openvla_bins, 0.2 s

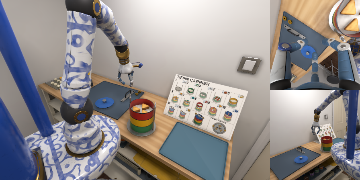R -42 -51 880, 12 74 67, -50 62 -60, 43, tips 0 -29 146, 26 15 147, -26 15 147. Base. Camera 648, 0 -87 -50

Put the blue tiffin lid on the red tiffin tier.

128 128 128 128 128 128 78 128 128 128 128 128 128 128 128 128 119 159 128
